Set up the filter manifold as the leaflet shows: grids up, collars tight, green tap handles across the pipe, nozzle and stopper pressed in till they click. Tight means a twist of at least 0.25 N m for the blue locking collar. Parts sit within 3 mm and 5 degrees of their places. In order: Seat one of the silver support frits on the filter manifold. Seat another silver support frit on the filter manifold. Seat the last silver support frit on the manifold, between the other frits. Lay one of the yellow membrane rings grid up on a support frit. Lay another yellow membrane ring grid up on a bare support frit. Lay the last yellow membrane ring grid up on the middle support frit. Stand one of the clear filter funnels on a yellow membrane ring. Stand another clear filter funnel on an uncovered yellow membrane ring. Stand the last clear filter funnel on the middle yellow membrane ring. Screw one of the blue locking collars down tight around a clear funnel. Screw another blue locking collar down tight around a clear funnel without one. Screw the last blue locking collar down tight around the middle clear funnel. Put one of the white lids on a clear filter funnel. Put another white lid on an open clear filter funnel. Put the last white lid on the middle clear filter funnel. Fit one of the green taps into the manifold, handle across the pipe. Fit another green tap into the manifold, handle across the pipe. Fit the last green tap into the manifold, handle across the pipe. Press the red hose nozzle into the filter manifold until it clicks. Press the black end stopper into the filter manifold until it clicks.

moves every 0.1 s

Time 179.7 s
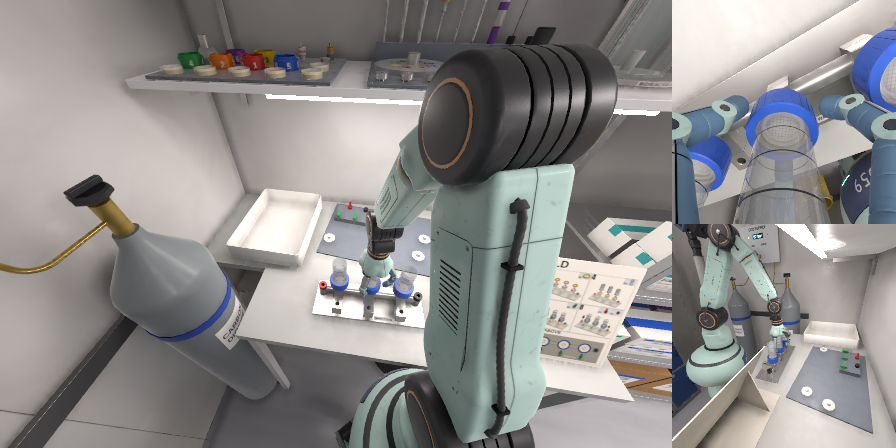C544 R529655343500600500548500412066t500459646i535521646m464520647e534519299

R500500500500449500500
R500500500500449500500
R500500500500448500500
R500500500500448500500
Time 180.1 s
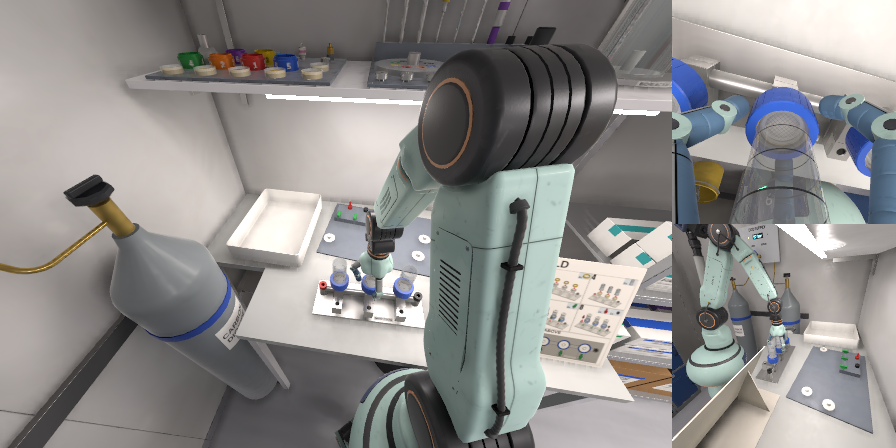C544 R529655343500600500596500472066t500459646i535521646m464520647e534519299

R500500500500449500500
R500500500500449500500
R500500500501448500500
R500500500501448500500
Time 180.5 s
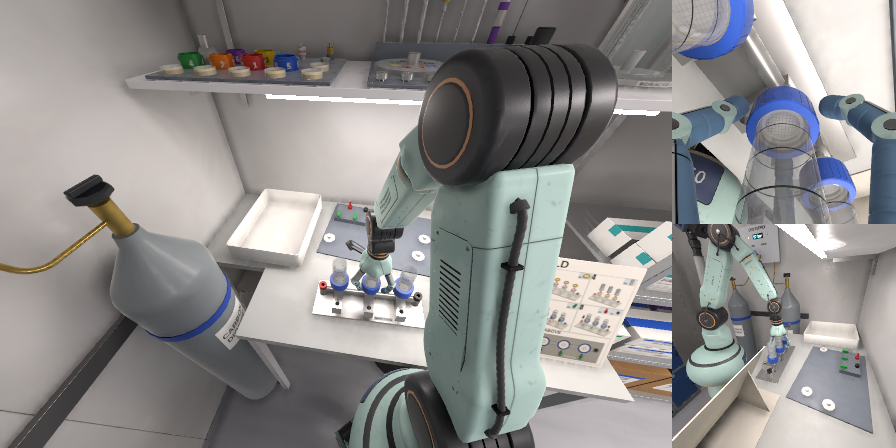C544 R529655343500600500588500548066t500459646i535521646m464520647e534519299

R500500500500449500500
R500500500500456499500
R500500500500476499500
hold
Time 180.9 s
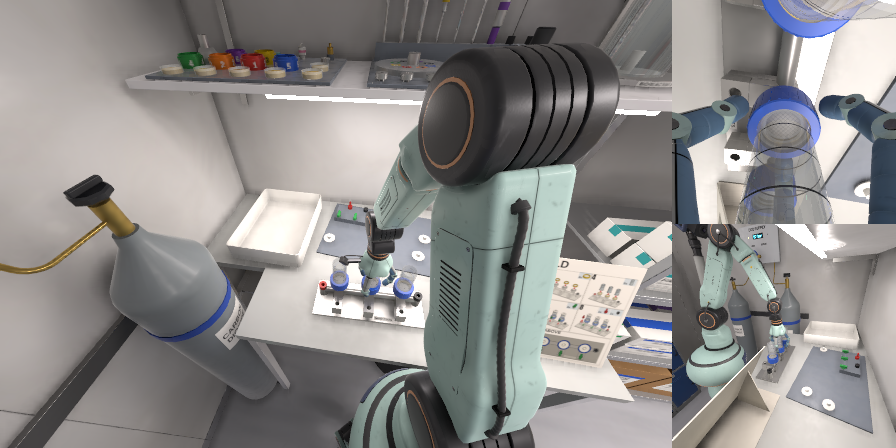C544 R529655343501600500546499589066t500459646i535521646m464520647e534518299

hold
Rt500503500i497498500m503498500
Rt500506500i496497500m505497500
Rt500512498i485491496m515491496
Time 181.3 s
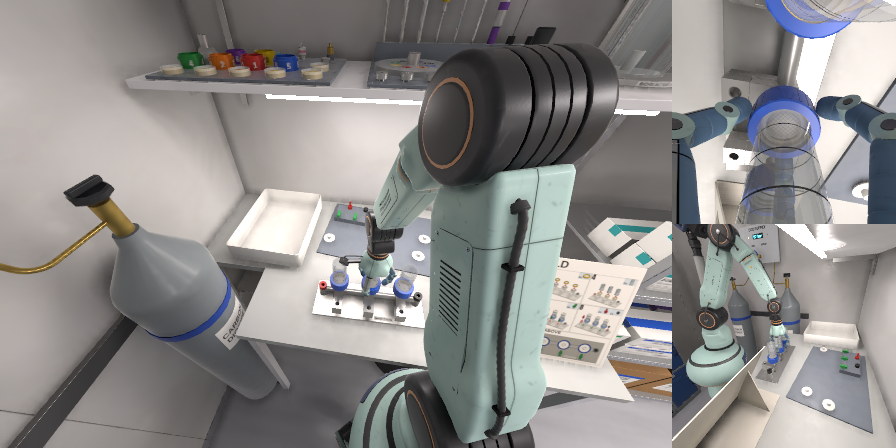C544 R529655343501600500546499589059t500463646i533519646m468519647e534519299

Rt500504500i496498500m504498500
Rt500498500i501501500
Rt500513497i484490495m516491495
Rt500527490i467481484m532482484
Rt500536483i458476473m541477473
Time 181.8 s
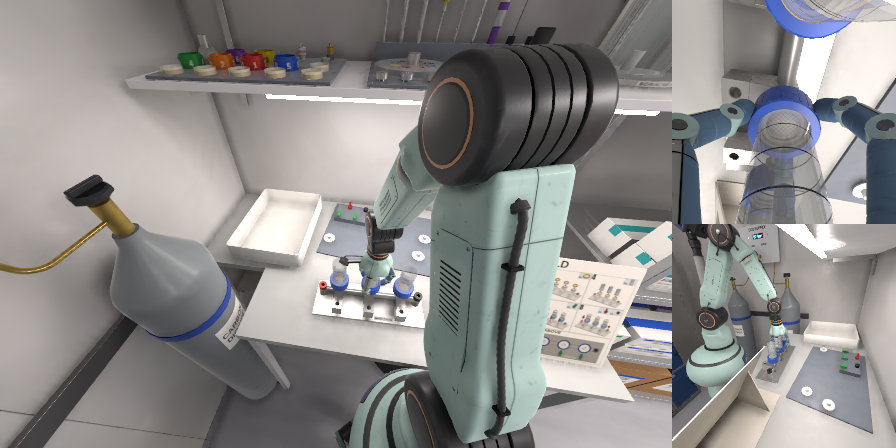C544 R529655343501600500546499589052t500465646i531518646m472516646e534519299

R500500500500501500500
R500500500500517501500t500533484
R500500501500536501500i459476474
R500500501500538500500m539477474
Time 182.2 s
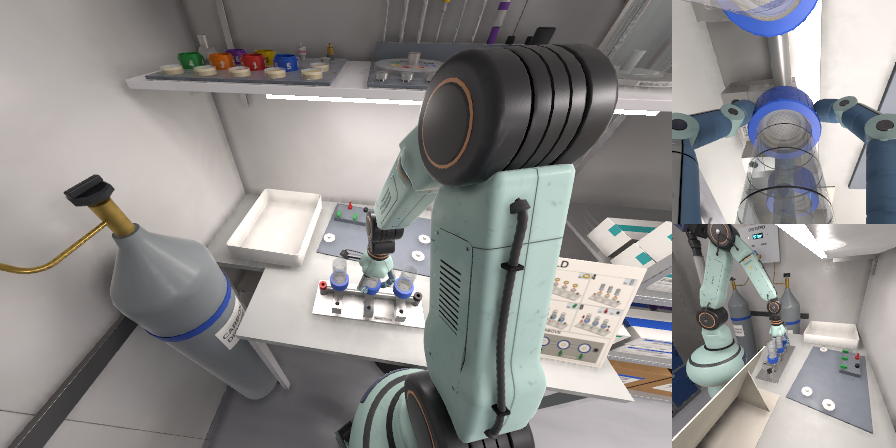C544 R529655343500600500573500568052t500466646i530518646m472516646e534519299

R500500501500529500500
R500500501500523500500
R500500501500521500500
R500500501500521500500
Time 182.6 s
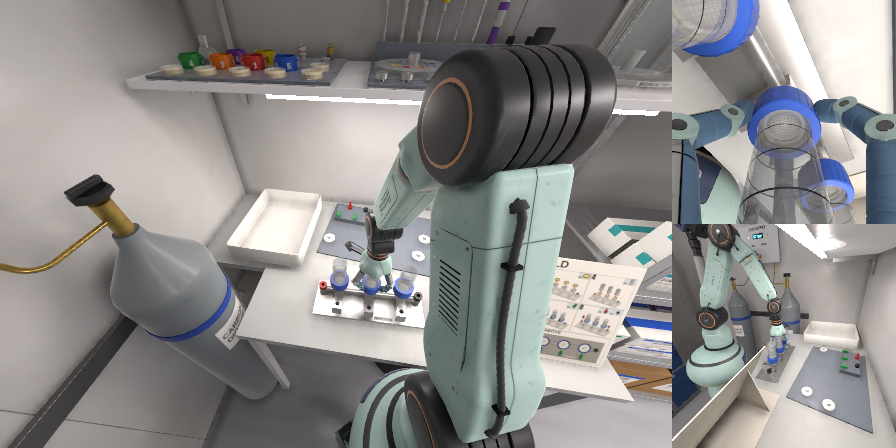C544 R529655343501600500592499539052t500466646i530518646m472516646e534519299

R500499501500522501500
R500499501500522501500
R501500501500521500500i460475474
R501500501500521500500
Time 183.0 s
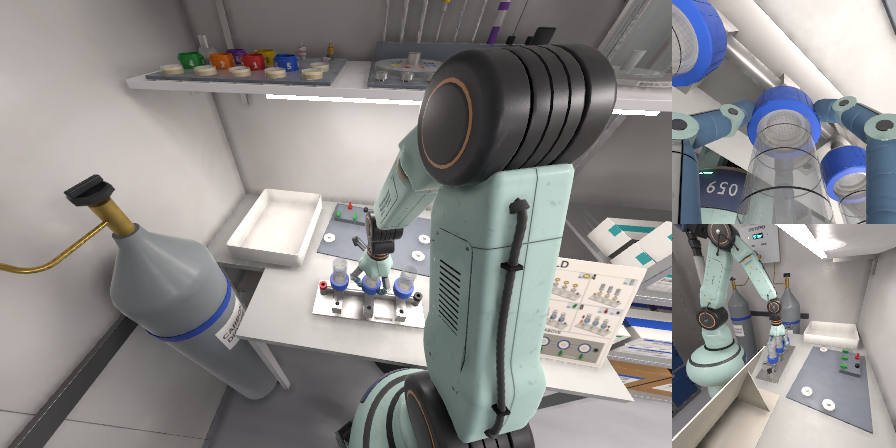C544 R529655343500600500600500507052t500466646i530518646m472516646e534519299

R500499502500522500500
R501499502500522500500
R501499502500521501500
R501499502500521501500
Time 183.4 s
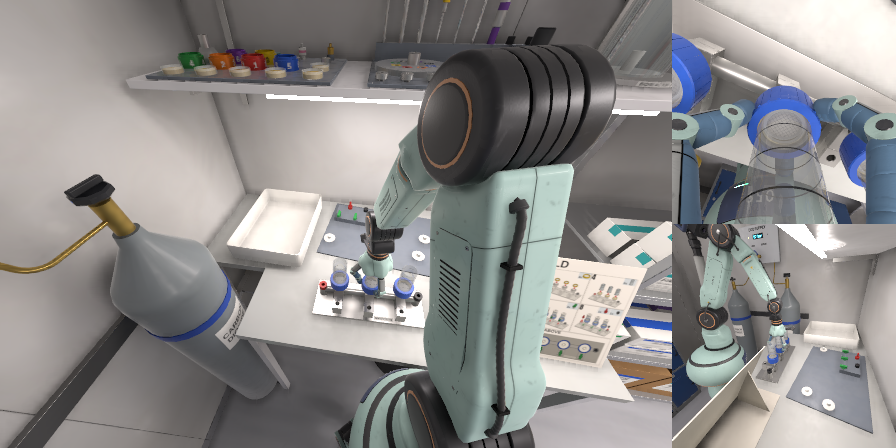C544 R529655343500600499597500475052t500466646i531517646m473516646e535519299

R501499502500522500500
R501499502500522500500
R501499502501522500500
R501499502501517500500
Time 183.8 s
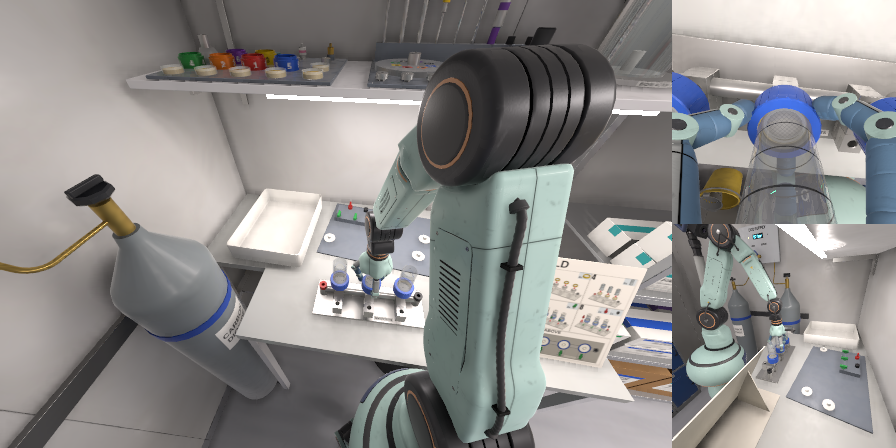C544 R528655343501600500585499447052t500466646i532515646m474518646e534519299

R502499503500512501500i457478474m536475475
R501500501500499500500
Ri456481474m534474475
R501500501
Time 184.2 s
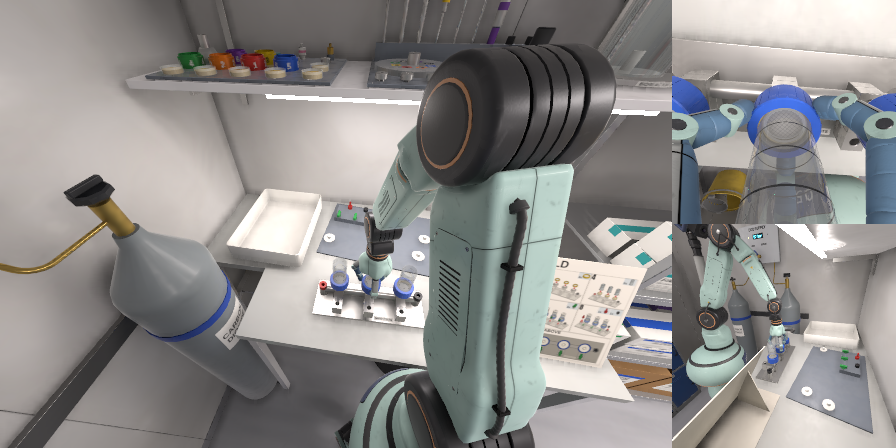C544 R528655343501600500584499446051t500466646i532516646m474517646e534519299

hold
hold
R500500500500500500500
Ri456480473m534474475
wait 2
Rt500531487i460480477m533478479
Rt500515495i480490493m516488493
Rt500499500i500500501m500500501
Rt500497500i502501500m498501500
